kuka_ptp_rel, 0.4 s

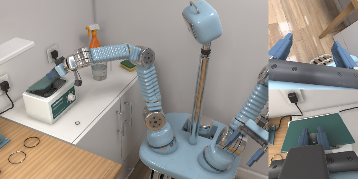R joints 56 -12 32 82 -62 73 66, 332 -606 206, 2 -82 -57, -100 -3 0, 22. L joints 5 -32 0 116 15 60 138, 352 254 115, 60 -42 -68, -48 -87 11, 94. Torso joints 252. Camera 1245 274 921, -75 -37 -55, -45 89 0

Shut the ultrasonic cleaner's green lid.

R: PTP_REL {A1 2.89, A2 -3.24, A3 1.39, A4 8.56, A5 -1.41, A6 -4.95, A7 6.01}
R: GRIP(18.7)
L: PTP_REL {A1 0.01, A2 0.02, A3 0.02, A4 -0.10, A5 -0.01, A6 0.08, A7 0.04}
